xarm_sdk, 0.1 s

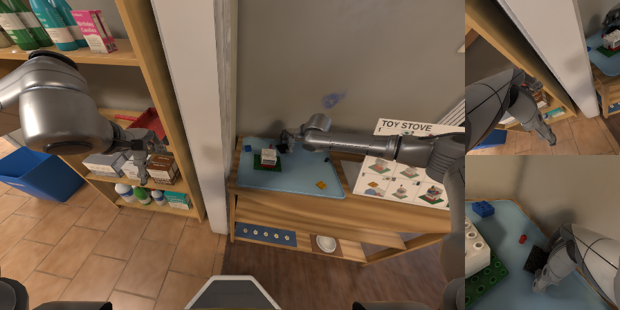R 734 -268 15, -3 10 -99, 96 27 0, 28, tips 15 20 122, 17 80 123, 7 47 76, -11 44 68. L 432 225 230, 0 0 -100, -100 0 0, 104, tips 9 10 133, 25 -112 135, 6 -113 135, -11 -113 131. Base. Camera 136 0 564, 70 0 -71, 0 -100 0
right.set_servo_cartesian([733.8, -267.6, 14.9, 179.9, -5.9, 105.5])
right.set_gripper_position(229)
right.move_thumb(14.6, 19.7, 122.2)
right.move_index(16.7, 80.2, 123.0)
right.move_middle(6.7, 47.4, 76.0)
right.move_ring(-10.7, 43.6, 68.3)
left.set_servo_cartesian([432.1, 224.6, 230.0, 179.9, 0.0, -90.0])
left.set_gripper_position(850)
left.move_thumb(8.8, 10.0, 133.1)
left.move_index(24.9, -112.4, 134.9)
left.move_middle(6.5, -112.6, 135.3)
left.move_ring(-11.4, -113.2, 131.3)
base.move(0.0, 0.0, 0.0)

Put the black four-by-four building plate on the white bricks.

right.set_servo_cartesian([733.9, -268.6, 16.8, 180.0, -5.9, 105.5])
right.set_gripper_position(106)
right.move_thumb(15.6, 27.7, 121.2)
right.move_index(17.7, 73.3, 121.4)
right.move_middle(6.7, 47.4, 73.6)
right.move_ring(-10.7, 43.6, 65.9)
left.set_servo_cartesian([432.4, 224.5, 230.0, 179.9, 0.0, -90.0])
